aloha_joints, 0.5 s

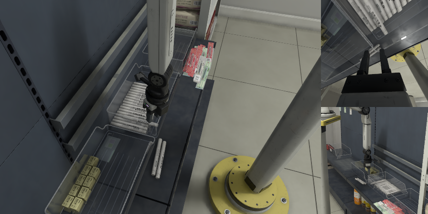R joints 44 105 75 3 -7 28, 364 -243 119, 9 -9 -99, -96 -27 -6, 24. Camera 574 198 719, -31 -58 -75, -89 46 1
[0.760, 1.834, 1.305, 0.054, -0.123, 0.489, 0.36]

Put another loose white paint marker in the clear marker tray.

[0.578, 1.863, 1.365, -0.007, -0.222, 1.102, 0.36]
